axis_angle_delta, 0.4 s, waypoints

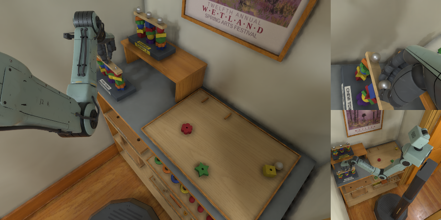R 637 277 173, 2 1 -100, 93 38 2, 16, tips 16 39 148, 31 72 150, 8 75 150, -13 49 73. Base. Camera 55 -283 678, 59 25 -76, 39 -92 0

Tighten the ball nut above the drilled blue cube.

position: 0.0 0.0 0.0; rotation: -0.01 -0.01 -1.00 26.2; gripper: 0.0; thumb: 0.9 3.0 -1.1; index: -0.3 -1.3 -0.5; middle: -0.1 -1.8 -0.8; ring: 0.0 0.2 -0.4
